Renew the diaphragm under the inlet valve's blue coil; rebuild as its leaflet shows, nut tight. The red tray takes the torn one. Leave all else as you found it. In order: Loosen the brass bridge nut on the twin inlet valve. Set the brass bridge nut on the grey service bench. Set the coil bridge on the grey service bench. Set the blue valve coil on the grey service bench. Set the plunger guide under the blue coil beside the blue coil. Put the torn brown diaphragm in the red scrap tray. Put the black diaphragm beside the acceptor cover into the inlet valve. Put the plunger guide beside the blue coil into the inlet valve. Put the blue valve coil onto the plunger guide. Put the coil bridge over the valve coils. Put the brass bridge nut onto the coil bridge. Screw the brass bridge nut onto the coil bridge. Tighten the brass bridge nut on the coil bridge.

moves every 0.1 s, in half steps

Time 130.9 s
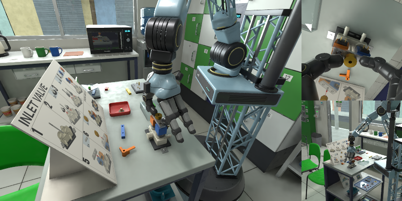C530 R512582358500600500561500421030t500472658i530622659m500526660r470625657e552435433

R501502502499408498500
R501500502499406498500
R499500503498406501500
R501500502498408501500t500502500i500503497m500497500
R500500500500408500500t500505500m500495500
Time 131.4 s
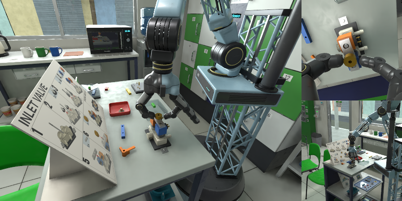C530 R512582358500600500600500508028t500473658i530622660m500524660r470625657e544438440

R498500501500414500500m500495500
R499500503500448500500t500499500i500503497m500495500
R501500502500482500500t500499499i500503497m500499499
Rt500501499i500501499m500496498r500497503
Rt500505497i500498502m500494496r500493506
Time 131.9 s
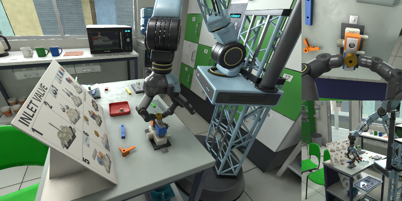C530 R512582358500600500592500540023t500474658i530620661m500520660r470624658e539441444

R501500502500508500500t500505498i500494505r500493506
R500500500500542500500t500504499i500492506m500496499r500492506
R500498500500580500500r500492506
R501498497500594500500m500496499r500492506
R501498497500596500500t500504499i500495503m500495498r500492505
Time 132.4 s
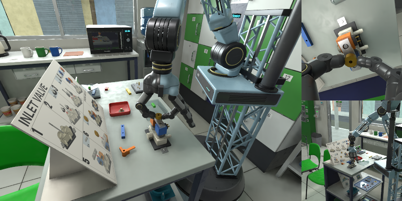C530 R512582358500600500598500482020t500475657i530612668m500519660r470612667e545438440

R500500500500594500500t500505498i500494504m500494497r500492505
R500500500500592500500i500493504m500493497r500492505
R500500500502592499500i500493504r500492505
R500498500502594499500t500506498m500492497r500492505
R500500500501594502500i500495503r500493503
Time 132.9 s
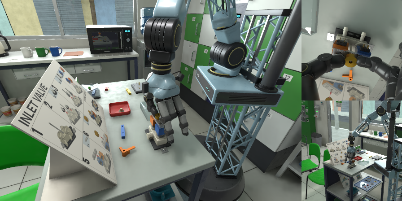C530 R512582358500600500547500412019t500476657i530603673m500518659r470600674e552435432

R500500500501594502500i500495502
R500498500500592500500
R498500501500590500500r500498501
R498500501501590502500i500496501
R500500500501590502500
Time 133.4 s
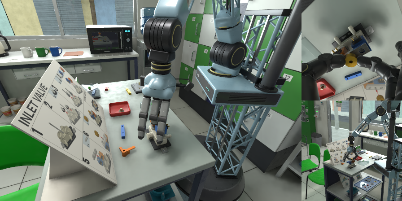C530 R511582358500600500462500408019t500476658i530596675m500519660r470595676e559433426

R500500500500588500500
R498500501500588500500
R498500501500590500500
R498500501500590500500
R498500501500588500500
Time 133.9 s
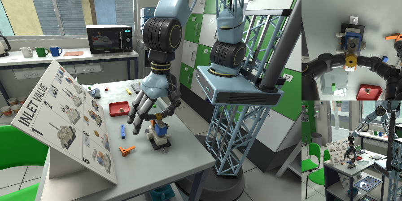C530 R511582358500600500405500469019t500476658i530594676m500518660r470595676e564432421

R500500500501588502500
R501500502503590501500
R499500503502590499500
R499500503500588500500
R501498502501588502500
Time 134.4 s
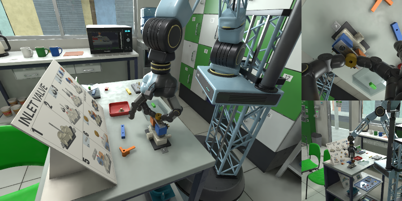C530 R511582358500600500410500544019t500476658i530594676m500518660r470595676e569432417

R501500502501590502500
R501500502500590500500
R501498502500588500500
R501500502500588500500
R501500502501590502500
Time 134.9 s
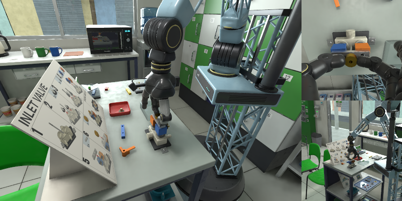C530 R511582359500600500483500599019t500476658i530594676m500518660r470595676e574432412

R501500502501590502500
R501500502500588500500
R501500502500588500500t500503498m500496498
R501500502500590500500t500501500m500499500
R501498502500572500500t500499500m500501500
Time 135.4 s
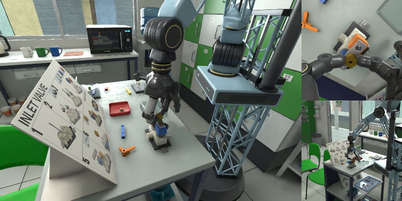C530 R512582359500600500557500582020t500476658i530594676m500519660r470595676e578433407

R501500502500506500500
R499500503500440500500t500499500m500501500
R498500501500412500500t500499500m500501500
R500500500500408500500t500496500i500504498m500506500r500504498
R500500500500410500500t500495499m500506499
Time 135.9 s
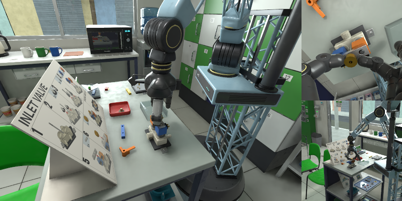C530 R511582359500600500516500599025t500473658i530595676m500521660r470595676e576432410

R498498501500412500500
R498498501499410498500t500499500i500511495m500502500r500511494
R500500500499410498500t500502500i500514492r500516490
R497500499500412500500i500520488r500516490
R499500498500412500500i500517488r500514490
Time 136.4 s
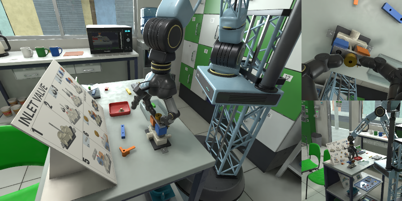C530 R511582359500600501430499571031t500471658i530614665m500526660r470613666e571432414

R499500498499410498500i500513491r500510493
R500500500499410498500i500507494r500508494
R500498500499412498500r500506495
R500498500497412499500
R499500498497412499500i500501499
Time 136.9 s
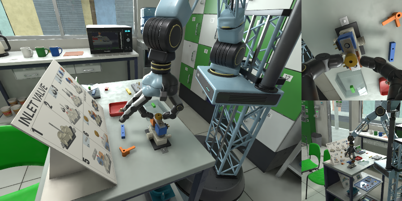C530 R511582358500600500400500493031t500472658i530624658m500526660r470624657e567432419

R500500500500412500500i500501499
R500500500500412500500
R502500499500412500500
R500500500499410498500
R502500499499410498500
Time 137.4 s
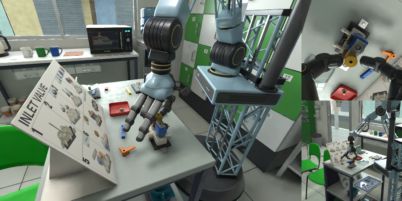C530 R511582358500600500441500419031t500472658i530624657m500526660r470624657e562433424

R500500500500412500500
R502500499500412500500
R502500499500412500500
R501500502500410500500
R501498502499408498500
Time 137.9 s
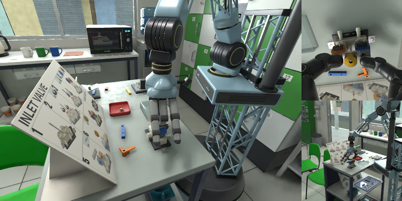C530 R511582358499600500514500401031t500472658i530624657m500526660r470624657e556434429

R503500501499406498500
R501500502500406500500
R501500502500408500500
R501500502499408498500
R501500502499408498500
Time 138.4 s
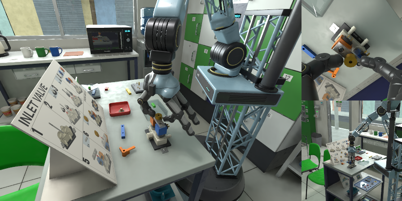C530 R512582358500600500590500457031t500472658i530624657m500526660r470624657e549436436

R500498500500408500500
R500500500498408501500t500503500m500497500
R499500503500408500500t500505500m500495500
R500500504500416500500e472514523
R500500500500450500500t500504500m500495500
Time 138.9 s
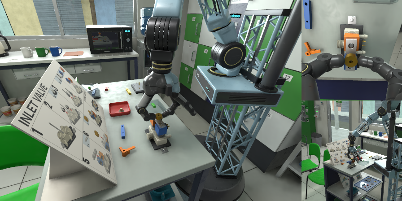C530 R512582359500600500594500533024t500475658i530624657m500522660r470624657e541440443

Rt500498500m500495500
Rt500500499i500500501m500498499
Rt500502498i500496504m500496498r500496504
R500500500500510500500i500493506m500497498r500493506
R500500500500544500500t500504499i500493506r500493506
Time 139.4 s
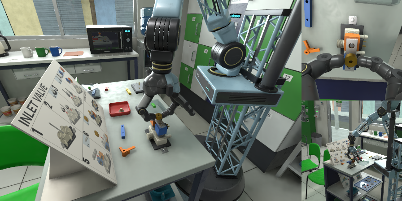C530 R512582358500600500594500533022t500475657i530620661m500520660r470620661e540440443

R502500499500578500500i500492506m500496499r500492506
R502498499500592500500t500504499i500492506m500495498r500492506
R500498500500594500500i500492506m500495498r500492506
R500500500500594500500t500505498i500492505m500494497r500492505
R500500500500594500500i500492505m500493497r500492505
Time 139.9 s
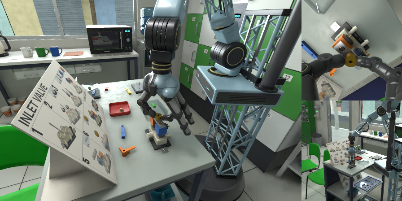C530 R512582358500600500586500448020t500476658i530609669m500519659r470608669e548436436

R500500500500594500500i500492505r500492505
R500498500501592502500t500506498i500492505m500492497r500492505
R500498500501592502500i500493504r500493504
R500500500500594500500r500496502
R500500500500592500500r500498501
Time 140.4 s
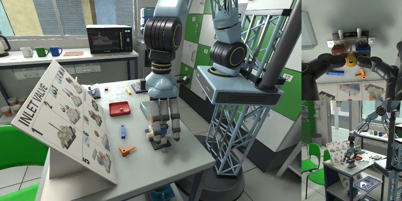C530 R511582358500600500513500401019t500476658i530599675m500519659r470599675e556434429

R500500500500590500500i500498501r500498501
R500500500500590500500
R498498501502590499500
R498498501503590501500
R498500501501588502500
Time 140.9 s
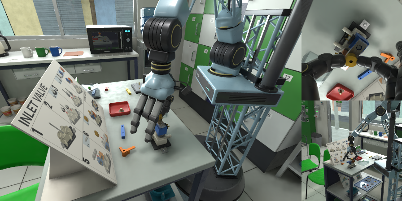C530 R511582358500600500433500426019t500476658i530598675m500519660r470598676e561433424

R498500501500588500500
R498500501500590500500
R499500503501590502500
R499500503501588502500
R499500503500588500500
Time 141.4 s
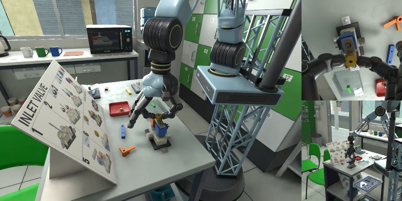C530 R511582358500600500400500502019t500476658i530598675m500519660r470598676e566432419

R501500502500590500500
R501500502500590500500
R499498503500588500500
R499498503500588500500
R501500502501590502500
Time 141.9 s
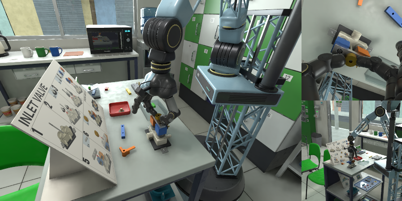C530 R511582359500600500436500577019t500476658i530598675m500518660r470598676e571432415

R501500502501590502500
R501498502500588500500
R501500502500588500500
R501500502500590500500
R501498502500590500500
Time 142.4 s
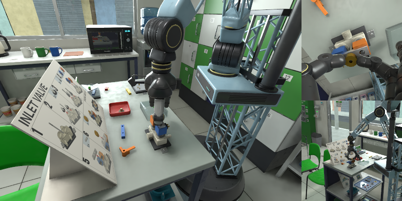C530 R512582359500600500509500600019t500476658i530598675m500518660r470598676e576432410

R501500502502588499500t500503498m500496498
R501500502502588499500t500501500m500499500
R501498502501572502500t500499500m500501500
R501498502501506502500
R499500503500440500500t500499500m500501500
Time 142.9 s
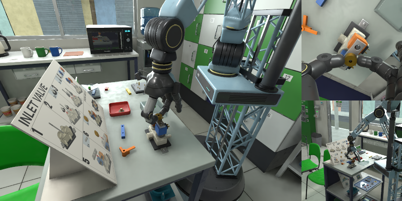C530 R512582359500600500556500583022t500474659i530598675m500520660r470598676e579433406

R498500501499414498500t500499500
R500500500499410498500t500495499m500505499
R500500500500408500500
R498500501500410500500t500496499
R498500501499412498500t500499500i500512493m500503500r500512493
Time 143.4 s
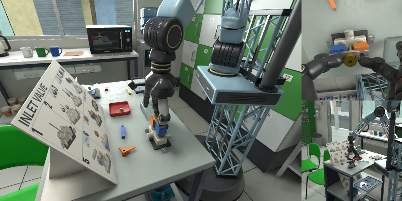C530 R511582359500600501474499597031t500470658i530598675m500524659r470598675e574432411

R500500500499410498500t500502500i500516490m500501501r500516490
R500498500497410499500i500516490r500516490
R499498498497412499500i500515489r500515489
R499500498500412500500i500512491r500512490
R499500498500410500500i500509493r500509492
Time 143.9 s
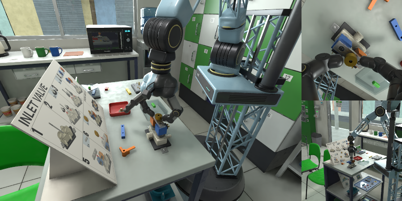C530 R511582358500600500410500543030t500472658i530621660m500525660r470620660e570432416

R500500500499412498500i500505496
R498500501499412498500i500502498r500503498
R499500498500412500500
R501500497500412500500
R502500499499410498500i500502498
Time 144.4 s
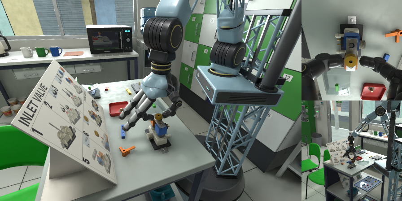C530 R511582358500600501408500460030t500472658i530622659m500525660r470625657e565432420

R500500500499410498500i500503497
R500500500500412500500
R503498501500412500500
R503498501499412498500i500504496
R501500502499412498500
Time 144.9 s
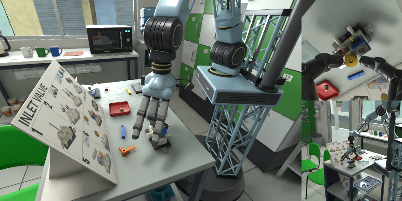C530 R511582358500600500471500404030t500472658i530622659m500525660r470625657e560433425

R500500500500412500500
R502500499500410500500
R503500501499410498500
R501500502499410498500
R501500502500410500500
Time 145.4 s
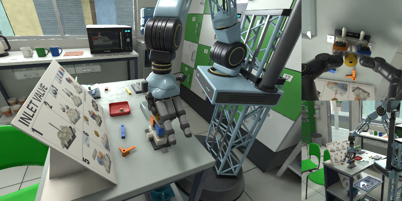C530 R512582358500600500547500412030t500472658i530622659m500525660r470625657e554434431

R500500500498408501500
R501500502499406498500
R501500502499408498500
R501500502500408500500
R501500502500408500500t500502500i500503498m500498500
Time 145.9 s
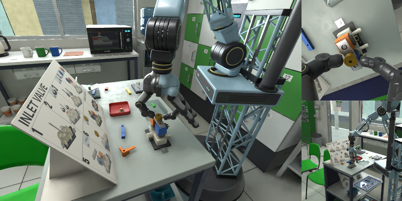C530 R512582358500600500598500481030t500472658i530622659m500525660r470625657e546437438

R499500503500408500500t500505500m500495500
R499500503499414498500m500495500
R500500500499446498500t500504500m500495500
Rt500499500m500499500
Rt500500499i500498501m500497498r500498502
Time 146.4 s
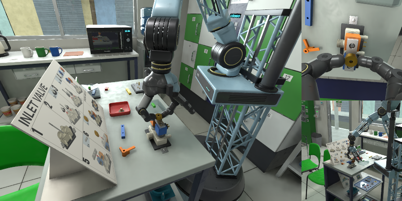C530 R512582358501600500592499540023t500474658i530624657m500521660r470625657e539441444

Rt500503498i500493506m500494497r500494505
R501500502500508500500i500493506m500494497r500493506
R502500499500540500500t500502499i500492506m500497499r500493506
R502500499501574502500t500503499i500492506m500497499r500492506
R501498497501592502500t500504499i500492506m500496499r500492506
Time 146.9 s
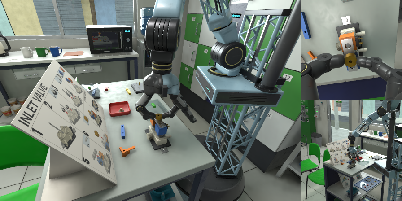C530 R512582358500600500600500502021t500475658i530614665m500519659r470615665e543439441

R500498500500594500500i500492505m500495498r500493505
R500498500500594500500t500505498i500492505r500492505
R500498500500594500500t500505498i500492505m500494498r500493504
R500500500500592500500t500505497i500492505m500493497r500494504
R500500500501592502500t500507497i500492504m500492497r500494503
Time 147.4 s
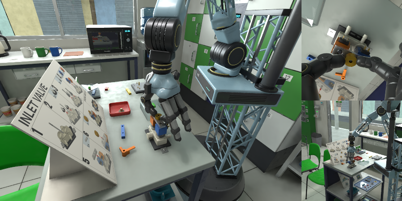C530 R512582358500600500564500423019t500476658i530602673m500518659r470605672e551435433

R500498500501594502500i500493503r500495503
R500498500500592500500i500495502r500497501
R500500500500590500500i500496502r500497501
R500500500502588499500
R500498500502588499500r500496502
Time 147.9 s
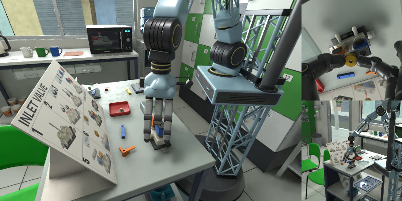C530 R511582358500600500490500400019t500476658i530595676m500518660r470599674e558433427

R500498500501588502500r500496502
R500498500501590502500
R499500503500590500500
R499500503500588500500
R500498500501588502500
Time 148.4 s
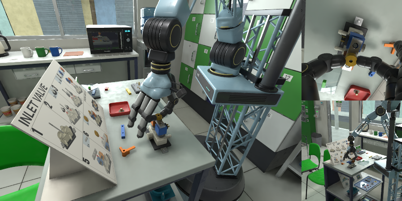C530 R511582358500600500414500449019t500476658i530594677m500518660r470595676e563432422

R500500500503590501500
R501500502500590500500
R499498503500588500500
R499498503500588500500
R501500502500590500500
